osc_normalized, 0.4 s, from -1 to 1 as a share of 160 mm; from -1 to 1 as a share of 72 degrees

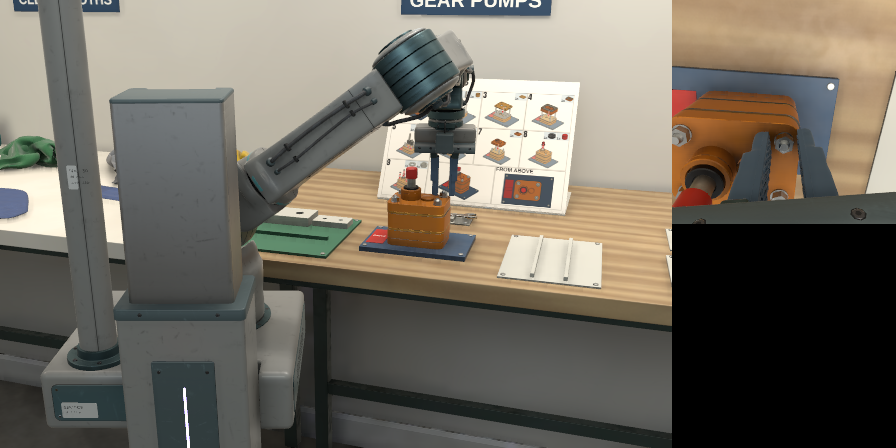R 350 -387 103, 0 -1 -100, -14 -99 1, 20. Camera -1068 -212 492, 95 2 -31, 2 -100 -1

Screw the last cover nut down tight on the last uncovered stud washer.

[0.003, 0.001, 0.002, 0.001, 0.005, 0.693, 0.63]
